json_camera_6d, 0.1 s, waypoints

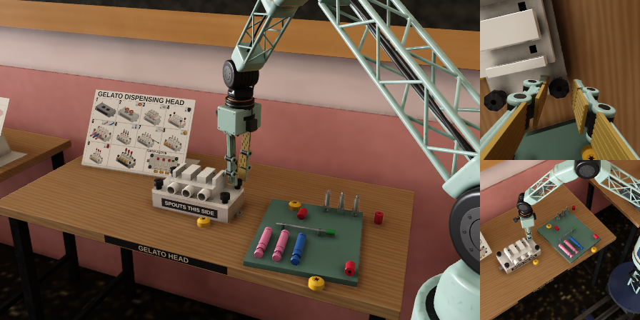R -6 50 1528, -3 92 40, 67 -28 69, 36. Base. Camera 765, 2 -92 -40
{"arm": {"position": [-0.006, 0.050, 1.528], "rotation": [-0.743, -0.286, 0.605, 0.668, -0.284, 0.688], "gripper": 0.036}, "base": [0.000, 0.000, 0.000]}

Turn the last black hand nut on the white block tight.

{"arm": {"position": [-0.006, 0.051, 1.527], "rotation": [-0.917, -0.182, 0.355, 0.398, -0.358, 0.845], "gripper": 0.037}, "base": [0.001, 0.000, 0.000]}
